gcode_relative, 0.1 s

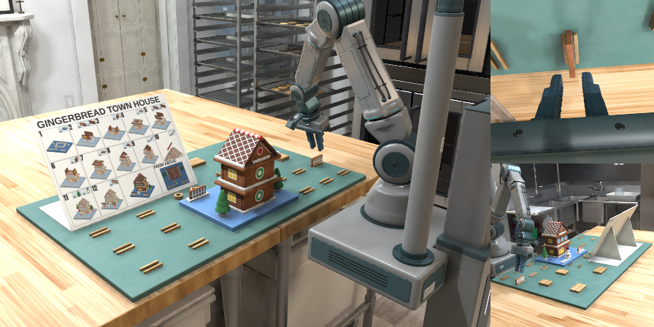R 454 -186 986, 1 -37 -93, 100 2 0, 22. Base. Camera -483 1089 1547, 66 -66 -37, -71 -71 0

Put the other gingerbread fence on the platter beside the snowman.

G91 G1 X0.2 Y-0.2 Z-1.1
